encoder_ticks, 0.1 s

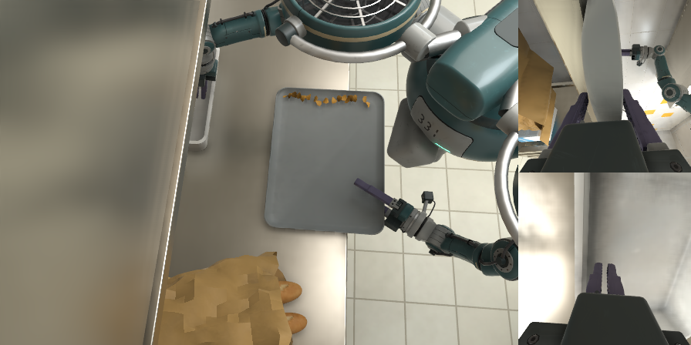R joints 33 58 -15 52 53 -80 -70, 332 -539 947, 12 -12 -98, 70 -70 17, 7. L joints 32 21 -118 68 51 52 77, 192 -82 896, 23 -97 0, 0 0 100, 50. Torso joints 664. Camera 620 149 2055, -21 -34 -92, -76 64 -6
2423,2710,1877,2635,2647,1136,1257,7,2409,2286,711,2822,2627,2644,2928,50,664

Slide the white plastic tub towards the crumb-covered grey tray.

2352,2706,1954,2707,2623,1107,1281,9,2411,2293,713,2835,2628,2636,2918,45,663
